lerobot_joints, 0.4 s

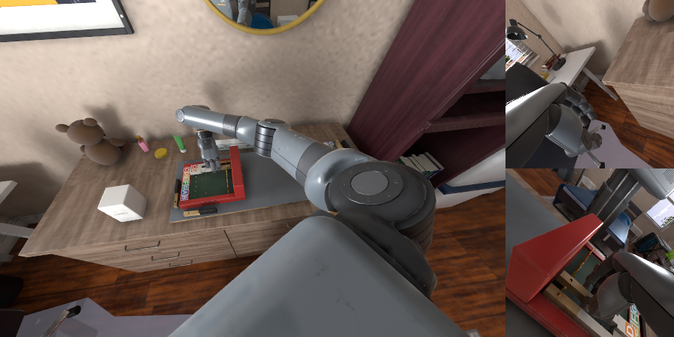R joints 61 30 -53 47 94 -109 -129, 578 -226 70, -3 3 -100, -92 39 3, 8, tips 17 36 123, 25 61 124, 6 59 124, -14 42 57. L joints -35 71 16 127 40 -58 56, 440 453 175, 1 -1 -100, -90 -43 -1, 23, tips 17 -27 124, 25 -67 125, 6 -67 125, -14 -68 121. Torso joints 700. Base. Head -38 52. Camera 110 -82 650, 49 -36 -79, -61 -79 -2
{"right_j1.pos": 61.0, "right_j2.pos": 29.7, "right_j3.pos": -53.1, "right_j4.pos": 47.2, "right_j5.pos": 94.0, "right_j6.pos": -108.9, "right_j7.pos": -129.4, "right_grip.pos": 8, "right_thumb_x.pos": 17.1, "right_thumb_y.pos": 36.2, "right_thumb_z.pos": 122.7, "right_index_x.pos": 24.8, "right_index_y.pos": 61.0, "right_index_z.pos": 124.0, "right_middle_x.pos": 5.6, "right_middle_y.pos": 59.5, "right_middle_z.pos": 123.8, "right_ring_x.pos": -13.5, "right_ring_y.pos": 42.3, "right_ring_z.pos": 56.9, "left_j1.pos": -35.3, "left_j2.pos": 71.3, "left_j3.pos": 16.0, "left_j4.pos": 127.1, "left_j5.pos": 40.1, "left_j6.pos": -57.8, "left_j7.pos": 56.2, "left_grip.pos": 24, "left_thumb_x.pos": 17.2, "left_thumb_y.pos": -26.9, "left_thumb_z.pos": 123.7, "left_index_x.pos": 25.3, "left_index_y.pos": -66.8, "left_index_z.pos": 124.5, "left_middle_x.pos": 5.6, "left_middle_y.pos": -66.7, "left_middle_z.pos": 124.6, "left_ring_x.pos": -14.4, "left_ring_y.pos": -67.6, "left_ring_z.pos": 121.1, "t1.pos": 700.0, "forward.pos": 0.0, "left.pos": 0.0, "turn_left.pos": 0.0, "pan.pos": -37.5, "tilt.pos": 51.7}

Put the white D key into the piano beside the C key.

{"right_j1.pos": 60.9, "right_j2.pos": 29.7, "right_j3.pos": -53.0, "right_j4.pos": 47.0, "right_j5.pos": 94.0, "right_j6.pos": -108.7, "right_j7.pos": -129.3, "right_grip.pos": 0, "right_thumb_x.pos": 19.4, "right_thumb_y.pos": 55.4, "right_thumb_z.pos": 115.1, "right_index_x.pos": 23.9, "right_index_y.pos": 51.5, "right_index_z.pos": 120.6, "right_middle_x.pos": 5.6, "right_middle_y.pos": 49.4, "right_middle_z.pos": 119.1, "right_ring_x.pos": -13.3, "right_ring_y.pos": 41.5, "right_ring_z.pos": 57.4, "left_j1.pos": -35.3, "left_j2.pos": 71.3, "left_j3.pos": 16.0, "left_j4.pos": 127.1, "left_j5.pos": 40.1, "left_j6.pos": -57.8, "left_j7.pos": 56.2, "left_grip.pos": 24, "left_thumb_x.pos": 17.2, "left_thumb_y.pos": -26.6, "left_thumb_z.pos": 123.7, "left_index_x.pos": 25.4, "left_index_y.pos": -66.5, "left_index_z.pos": 124.9, "left_middle_x.pos": 5.6, "left_middle_y.pos": -66.8, "left_middle_z.pos": 124.7, "left_ring_x.pos": -14.9, "left_ring_y.pos": -68.0, "left_ring_z.pos": 121.2, "t1.pos": 700.0, "forward.pos": -0.1, "left.pos": 0.1, "turn_left.pos": 0.0, "pan.pos": -37.5, "tilt.pos": 51.7}
